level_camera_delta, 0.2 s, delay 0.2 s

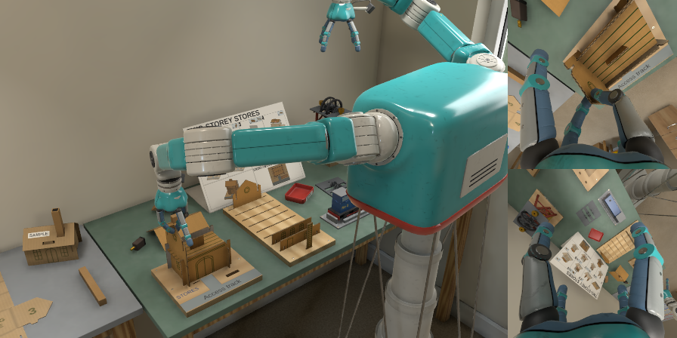R 255 393 1547, 0 100 0, -75 0 -66, 126, tips 0 -73 123, 72 0 123, 0 72 123, -72 0 123. L -229 755 1086, -1 100 0, 81 1 58, 0, tips 0 6 123, 79 0 121, 0 -6 123, -85 0 117. Base. Camera 931, -1 47 88, 100 2 0

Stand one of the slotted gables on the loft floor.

R500500500m500500500r500500500 L499498500500500500501t500503500i500500500m500498500r499500500 B500500500
